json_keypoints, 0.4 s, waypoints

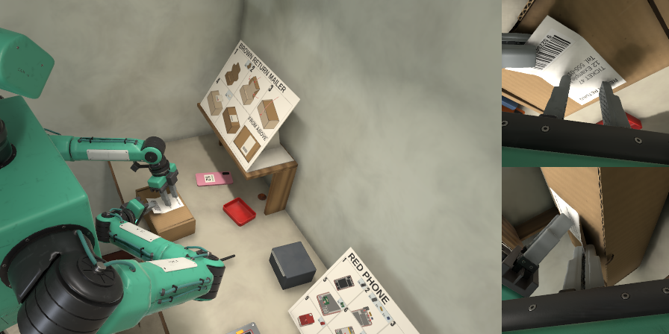R 435 233 93, 84 36 -41, -46 7 -89, 2. L 512 229 92, 15 -26 -95, 87 48 0, 36. Camera 46 -576 1106, 54 52 -67, 77 -63 13
{"right": {"points": [334.3, 190.5, 142.6, 440.1, 232.4, 103.2, 430.1, 233.8, 83.8]}, "left": {"points": [494.4, 260.9, 206.7, 536.7, 242.9, 92.3, 487.4, 215.5, 92.3]}}

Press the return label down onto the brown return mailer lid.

{"right": {"points": [334.7, 191.7, 145.8, 443.8, 231.8, 111.4, 428.0, 234.3, 81.2]}, "left": {"points": [493.7, 260.3, 201.5, 536.4, 242.8, 87.1, 486.8, 215.0, 87.0]}}
